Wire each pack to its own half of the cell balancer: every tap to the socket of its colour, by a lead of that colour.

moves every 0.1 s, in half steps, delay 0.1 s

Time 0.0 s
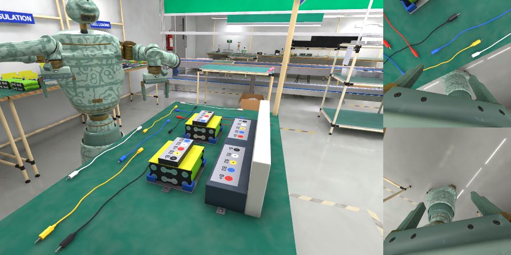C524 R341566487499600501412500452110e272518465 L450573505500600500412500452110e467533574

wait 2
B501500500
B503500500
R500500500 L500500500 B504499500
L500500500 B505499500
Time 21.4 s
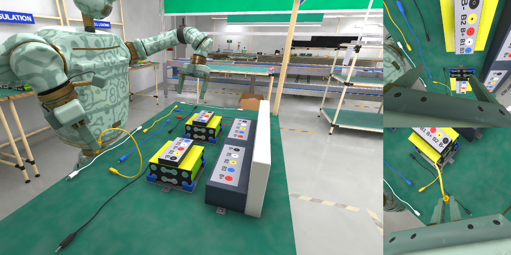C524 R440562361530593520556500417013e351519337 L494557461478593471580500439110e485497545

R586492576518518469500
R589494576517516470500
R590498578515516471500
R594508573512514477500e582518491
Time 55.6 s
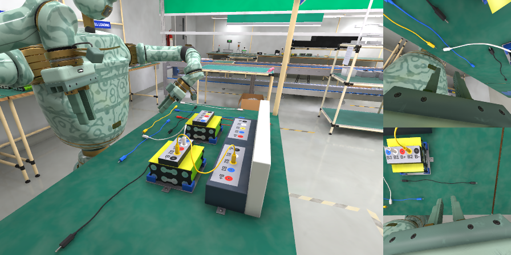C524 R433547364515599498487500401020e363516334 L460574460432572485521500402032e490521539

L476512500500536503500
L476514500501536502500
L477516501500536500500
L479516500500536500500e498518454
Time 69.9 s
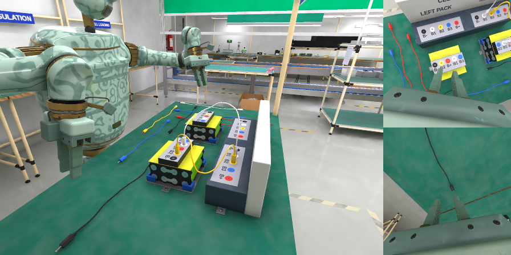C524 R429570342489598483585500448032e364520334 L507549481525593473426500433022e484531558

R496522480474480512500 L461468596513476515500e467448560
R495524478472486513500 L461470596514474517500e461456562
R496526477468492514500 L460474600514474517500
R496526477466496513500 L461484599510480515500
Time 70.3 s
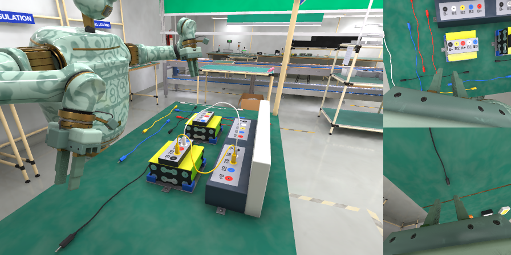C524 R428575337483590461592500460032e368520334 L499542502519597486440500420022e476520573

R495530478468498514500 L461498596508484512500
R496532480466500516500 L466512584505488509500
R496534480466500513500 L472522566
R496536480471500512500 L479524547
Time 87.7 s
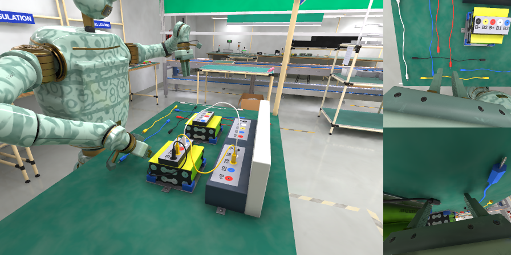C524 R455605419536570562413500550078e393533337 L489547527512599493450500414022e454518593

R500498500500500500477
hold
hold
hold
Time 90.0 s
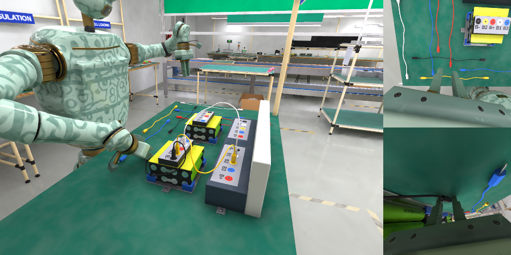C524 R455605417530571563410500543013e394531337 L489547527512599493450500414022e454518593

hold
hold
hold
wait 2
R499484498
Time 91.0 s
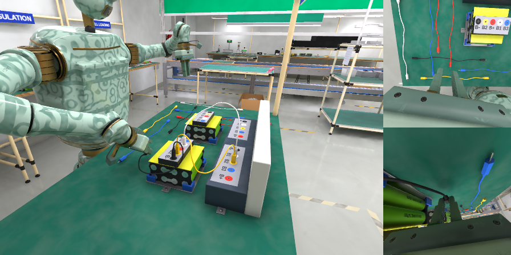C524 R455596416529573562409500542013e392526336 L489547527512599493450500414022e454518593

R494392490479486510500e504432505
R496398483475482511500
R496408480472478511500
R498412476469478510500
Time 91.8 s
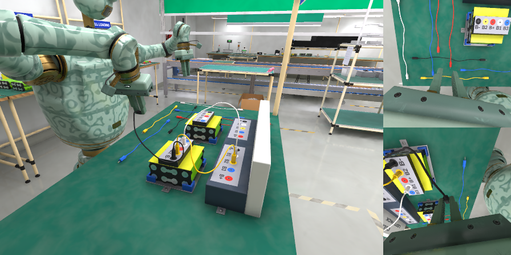C524 R454555406507594534401501517013e395497340 L489547527512599493450500414022e454518593

R552440466466478503500
R571458476466478503500
R582474485466480500500
R587486494466480497500
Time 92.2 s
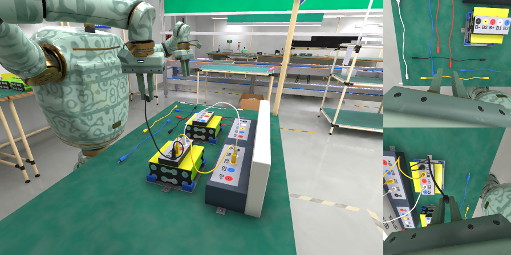C524 R464542399500599511400500501013e405485350 L489547527512599493450500414022e454518593

R588492498468478496500
R591498501468478496500
R590500504466480495500
R589500506467480492500
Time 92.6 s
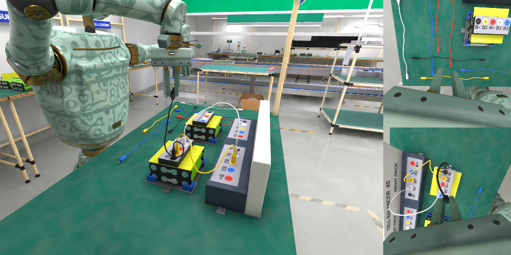C524 R483540398501599487401499485013e422481365 L489547527512599493450500414022e454518593

R589500508468478490500
R587500510468478488500
R588500511468478488500
R588500514468478488500
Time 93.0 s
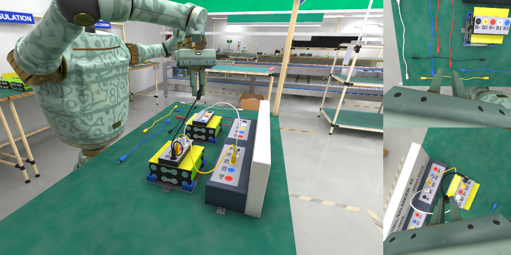C524 R503540400511593465405500470013e435484381 L489547527512599493450500414022e454518593

R590500516469480485500
R595506519470480483500
R596516520471480485500
R581544518476482487500
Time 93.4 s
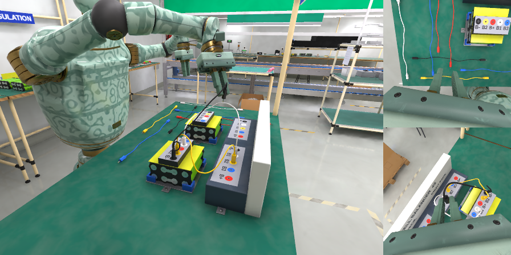C524 R522541403525581448410500456013e445492397 L489547527512599493450500414022e454518593

R559574513481486487500
R531596505488492492500
R510606502493496495500
R501602502
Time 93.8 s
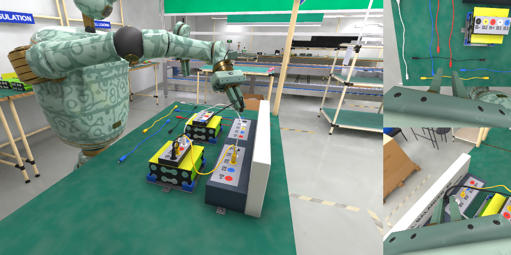C524 R535555406536571440414500448013e451506407 L489547527512599493450500414022e454518593

R500588503
R498570501
R499552498
R499538498
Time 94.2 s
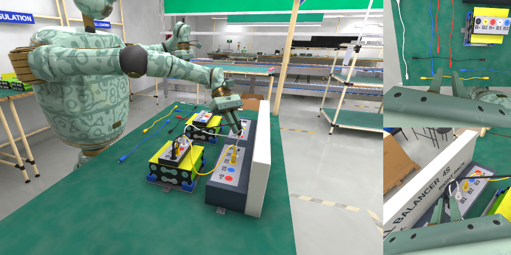C524 R536574406537570439415500448013e452518408 L489547527512599493450500414022e454518593

R500524500
R498512501
R498504501
hold
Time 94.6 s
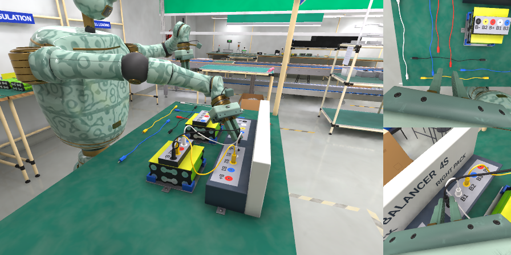C524 R536581406537570439415500448013e452522409 L489547527512599493450500414022e454518593

hold
hold
R497508500
R496516498
R496526498
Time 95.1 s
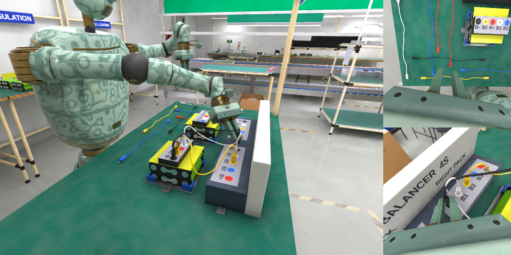C524 R536582406537570439415500448013e452522409 L489547527512599493450500414022e454518593

R499530498e497530500
R500520500e497528500
hold
hold
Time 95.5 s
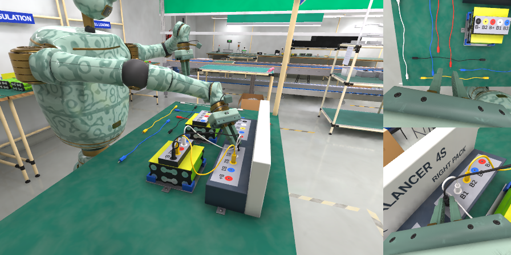C524 R535586406538570439415500448013e452527410 L489547527512599493450500414022e454518593

hold
R499512498
R499520498
R499528498
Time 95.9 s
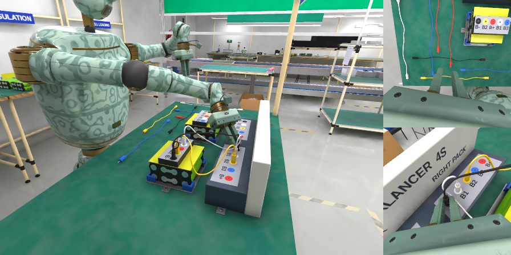C524 R535586406538569439415500448013e452528410 L489547527512599493450500414022e454518593

R499534498
R499536498
R499530498
hold
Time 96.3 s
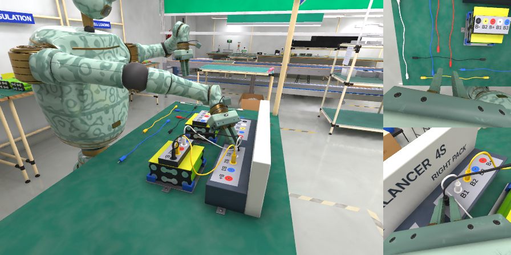C524 R535588406539568438415501448013e452529411 L488547528513599493450500414022e454518593

hold
R499518498
R499508498
R499502498
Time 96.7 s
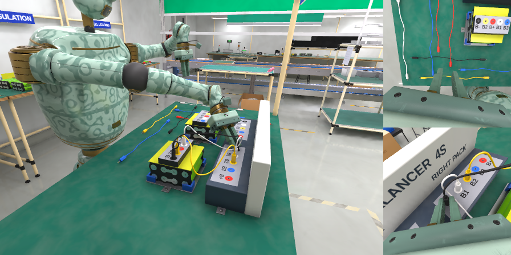C524 R536588406538568438415500448013e452529411 L489548527512599493450500414022e454518593

R499498498
hold
R497498500
hold
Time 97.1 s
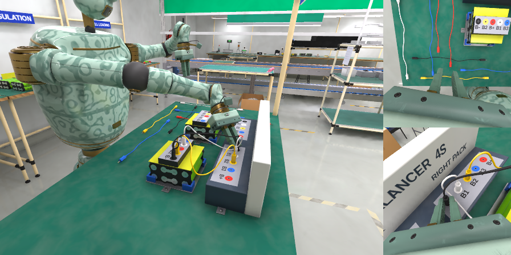C524 R536588406537570439415500448013e452529410 L489547527512599493450500414022e454518593

hold
R497498500500500500510
R497498500500500500508
hold
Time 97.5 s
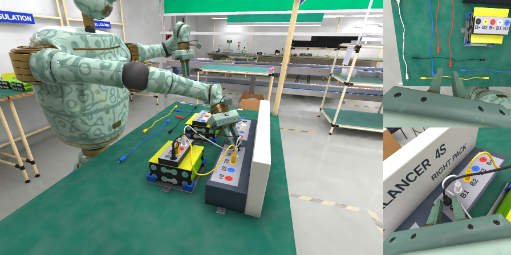C524 R535588406538570439415500447023e452528409 L489547527512599493450500414022e454518593

hold
hold
hold
R492492512 L519508492501496502509
R484486527 L543518482503492503500
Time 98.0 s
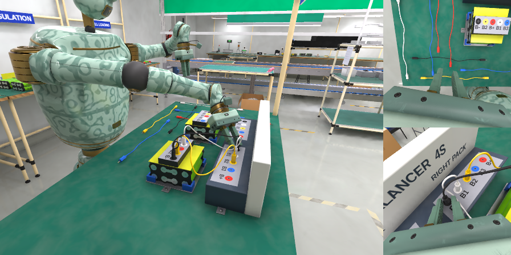C524 R535587406537570439415500448021e452528409 L489548527512599493450500413025e454518593

R476484539 L554524477502480506500
R471478546 L553524476504470507500
R471450546e501456502 L547520478503466510500
R474420538e497438497 L540516482505464512500
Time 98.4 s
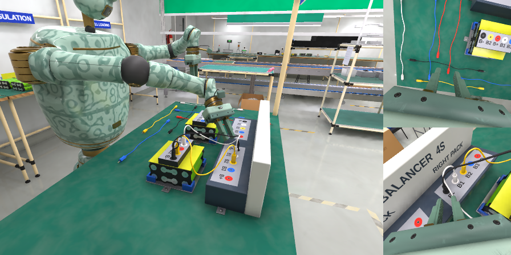C524 R530583415538570440415500447021e452524408 L501553522507600497465500406031e464520586

R475402526501500502500e495428491 L532514486503464510500
R472400516503498503500 L531512487503466510500
R457410500505492503500 L529512488502466512500
R442422481507488505500 L528512487499464511500
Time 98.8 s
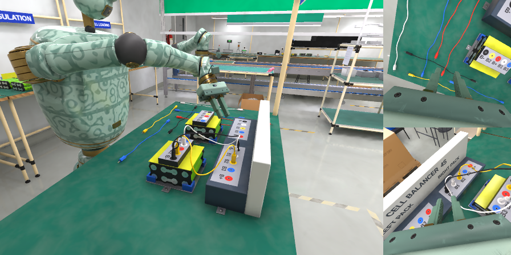C524 R524563421538571441416500446021e451509406 L508556519498600501491500400031e471520578

R428438465511482509500 L527512485499464511500
R421456457515478511500 L528510487501466510500
R417468450515476514500 L528510487498466510500
R414474445513474515500 L528512487496466511500
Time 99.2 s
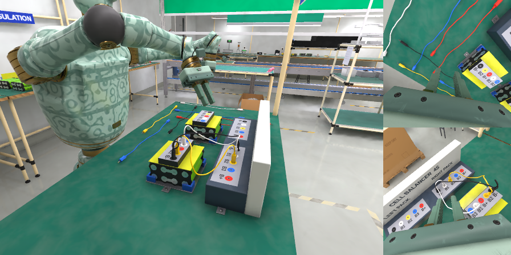C524 R508551413542578454425501434021e443495385 L515559516489599498518501402031e476519573

R414480445514474517500 L529512488496466511500
R414482445514474517500 L528512489498466510500
R412484443513474518500 L526512488495466510500
R411484442510474518500 L528512487494466508500
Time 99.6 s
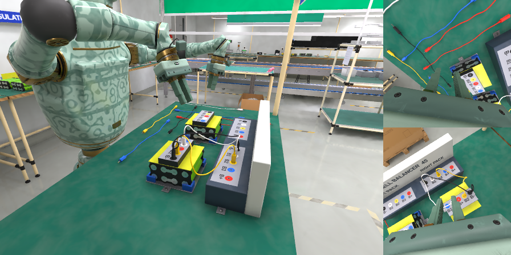C524 R489546401541587471440501420021e426493361 L521562514481598492543501410031e479520567

R411484442510472518500 L529512488494466508500
R411484442510472521500 L529512488492466509500
R411484442508472522500 L528512487492466509500
R412484443507472520500 L528512489494466508500
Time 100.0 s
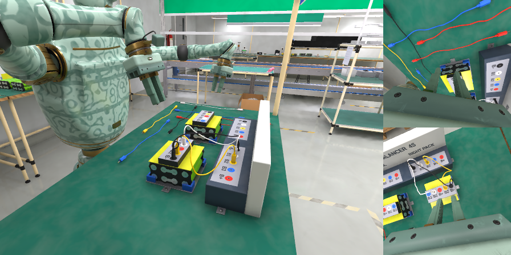C524 R470543388533593485459500409021e405497344 L528564511477596481565500424031e482521563

R408486442507472520500 L528512489491464508500e507516489
R414490445507474520500 L526512488491466505500
R447494466505484515500 L516506491494480502500
R482498489
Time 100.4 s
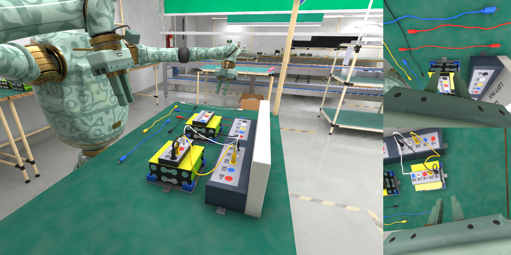C524 R452540377523597495477501403021e385502336 L534567508478593470582501443031e483524560

hold
L500500503
R490500495500498500500 L500500500500498500500
R459504474500492506500 L512504495497486503500
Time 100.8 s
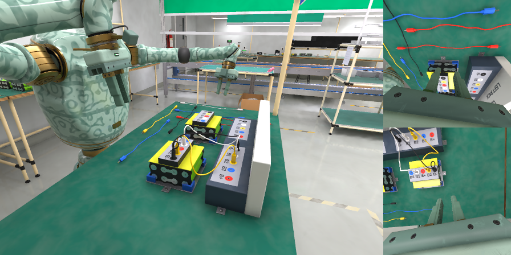C524 R451540376521598496478500402021e383503336 L534567508478593469583500444031e483524560

R430512455501486510500 L522510489491472505500
R426522453502488509500 L528512487488466505500
R439530463501494507500 L529512488488466505500
R457530474 L529512488490466503500
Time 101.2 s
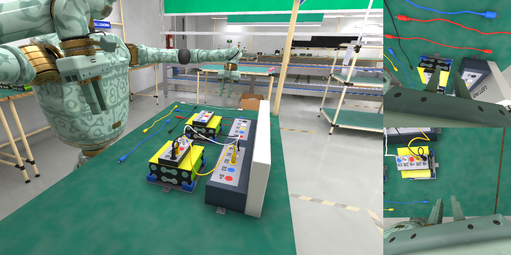C524 R438543367516599498486500401021e370509334 L540570506482590459592501462031e484525559

R473526484500498503500 L529512488488464502500
R485516492 L529512488487464500500
R493504498500500500500 L528512489487464500500
L528514489487464500500
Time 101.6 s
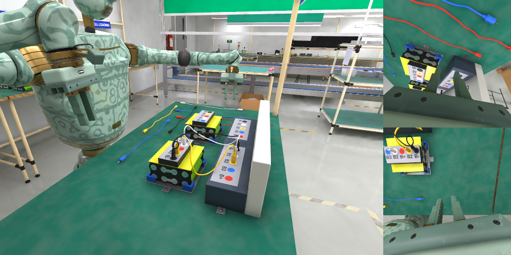C524 R433548364515599498487500401021e362514335 L546572503493585448599500487031e483528560

L529512488487466500500
L528512487489466499500
L526514488487466498500
L526516488489466496500
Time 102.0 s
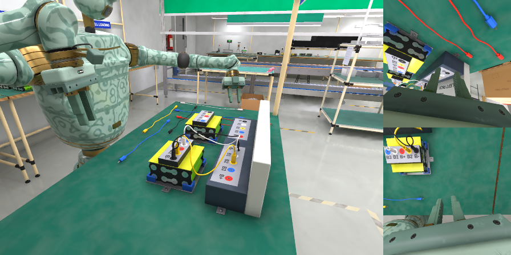C524 R433548364515599498487500401021e362514335 L553576500508580440599501514031e482531562

L528514489489464496500
R500500500 L529516488488464495500
L531520487488466495500
L535524486489466493500
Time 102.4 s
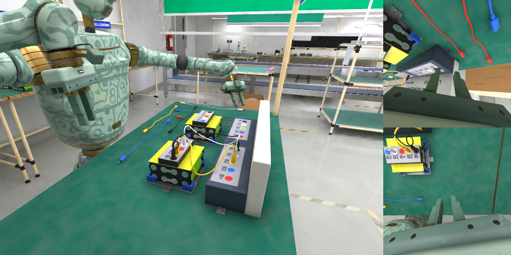C524 R433548364515599498487500401021e362514335 L559579498526574438592500539031e480534564

L538530483489466493500
L543538482492470494500
L543544482495478494500
L534540484
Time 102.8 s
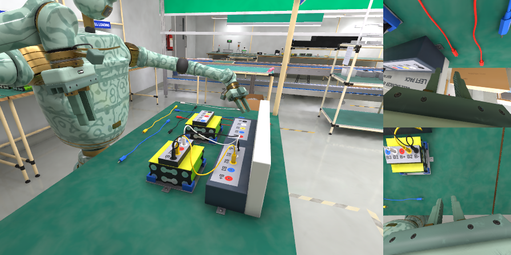C524 R433548364515599498487500401021e362514335 L568587494543568441580500559031e481539562

L523530490499496498500
L510516497
L502504499
L500500500
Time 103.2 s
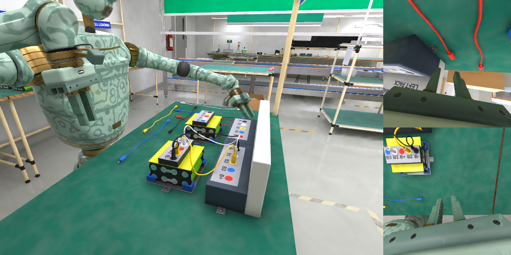C524 R433548364515599498487500401021e362514335 L572592492546567442578500562031e483543555

hold
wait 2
L502514496500502500504
L506530492500506500500
L506540492500508500500
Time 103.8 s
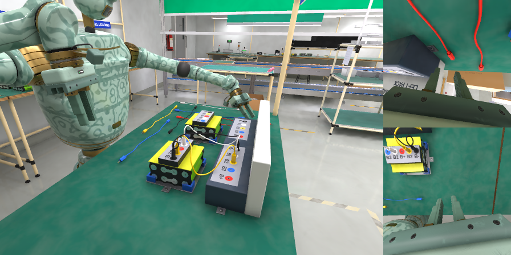C524 R433548364515599498487500401021e362514335 L573594492546567441579500562035e483543554

L503542495499506498500
L500540497
L500530500
L498520501
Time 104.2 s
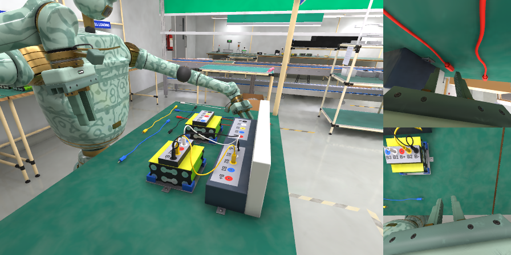C524 R433548364515599498487500401021e362514335 L574603490543567439581500558035e483549547

L498514501
hold
L498508501501500502500
L498508501501500502464
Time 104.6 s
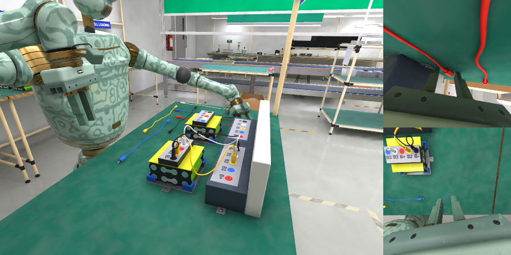C524 R433548364515599498487500401021e362514335 L574605490544566439581500558035e483551545

hold
hold
hold
hold
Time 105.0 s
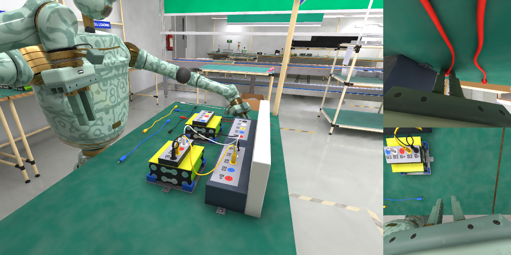C524 R433548364515599498487500401021e362514335 L574605491544566439581500558011e483550546

hold
hold
hold
L497482497
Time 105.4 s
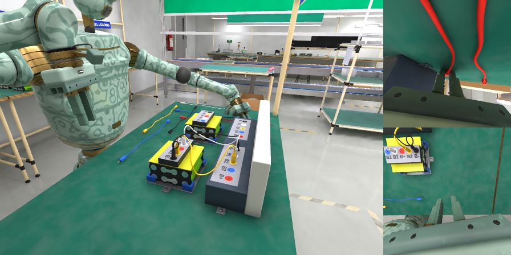C524 R433548364515599498487500401021e362514335 L574605491544566439581500558011e483550546

L495454497503502503500
L484418500505508503500e507448536
L470404502511516507500
L457412502515524508500
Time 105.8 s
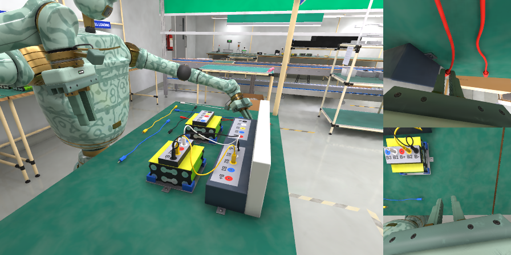C524 R433548364515599498487500401021e362514335 L572596490541568440583500556011e484545551

L450430500518530511500
L449448502520532512500
L450460500522532510500
L452468502522532510500
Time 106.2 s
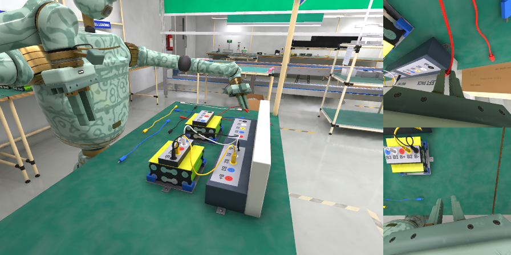C524 R433548364515599498487500401021e362514335 L563580491525578443592499539011e485534555

L450470500522532507500
L449474499522532505500
L449478502522532505500
L448482500524532503500
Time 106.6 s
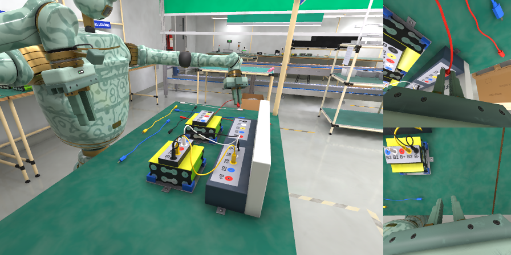C524 R433548364515599498487500401021e362514335 L552574491509588453599499516011e486528555

L445484500524534503500
L446484501524532500500
L445486500523532499500
L446488501521532497500
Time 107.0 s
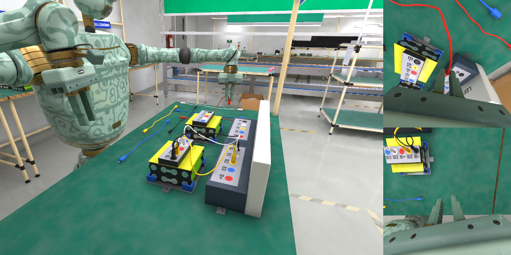C524 R433548364515599498487500401021e362514335 L541570491498595468600499493011e486524554

L443490501523532496500
L446490501523532496500
L446490501522532495500
L445490500520532493500
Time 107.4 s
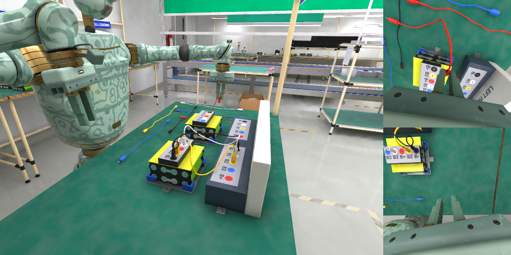C524 R433548364515599498487500401021e362514335 L529568491496599486595499469011e486520555

L446492501522530492500
L444492503521530490500
L443492501519532489500
L446494501519530489500
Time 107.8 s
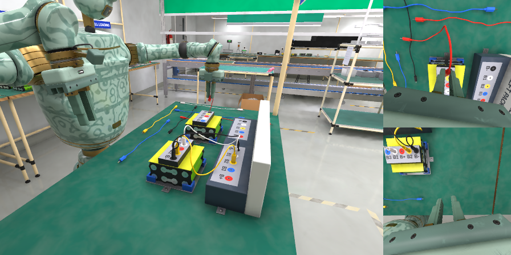C524 R433548364515599498487500401021e362514335 L517567491502600502585499448011e485516555

L445492500518532487500
L446492499517530486500
L446492499515530484500e498460491
L448490497515530484500e497446484
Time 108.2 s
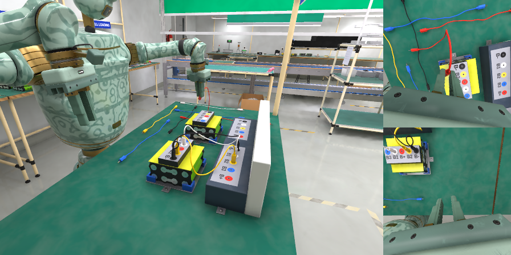C524 R433548364515599498487500401021e362514335 L505565491514598514570500429011e485512555

L445488494515532484500e496438480
L447488490513532484500e494440468
L454488484511530482500e495440460
L477484473510530481500e498452454
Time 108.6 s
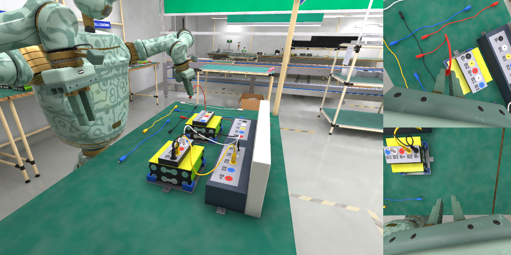C524 R433548364515599498487500401021e362514335 L494563490531593519551500414011e484499550

L497484463509530479500e504476452
L523488462507530481500
L540490463506532479500
L553496463503532479500
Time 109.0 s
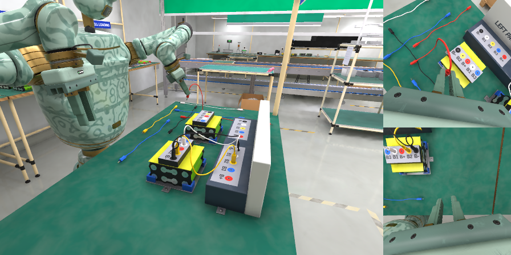C524 R433548364515599498487500401021e362514335 L493560482549586516530501405011e485493541

L560504459503530479500
L560524459501526483500
L554542465500520487500
L539546477499512493500
